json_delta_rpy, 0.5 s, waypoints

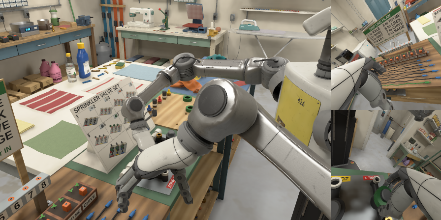R 587 -106 906, -1 -2 -100, -40 92 -1, 50, tips 13 18 134, 26 83 135, 7 84 135, -11 47 60. L 560 334 1179, 0 0 -100, -100 0 0, 104, tips 9 10 133, 25 -112 135, 6 -113 135, -11 -113 131. Base. Camera 560 716 1567, -4 -89 -46, -100 4 1

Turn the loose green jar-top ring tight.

{"right": {"position": {"x": -0.4, "y": 1.0, "z": -0.4}, "rotation": {"roll": 0.8, "pitch": -0.6, "yaw": -27.6}, "grip": 0.50, "thumb": {"thumb_x": 0.0, "thumb_y": -1.1, "thumb_z": 0.0}, "index": {"index_x": -0.1, "index_y": 0.5, "index_z": 0.5}, "middle": {"middle_x": -0.1, "middle_y": 1.1, "middle_z": 0.0}, "ring": {"ring_x": 0.0, "ring_y": -0.6, "ring_z": 0.1}}, "left": {"position": {"x": 0.5, "y": 0.9, "z": -0.5}, "rotation": {"roll": 0.1, "pitch": 0.0, "yaw": 0.0}}, "base": {"forward": 0.2, "left": 0.2, "turn_left": 0.0}}
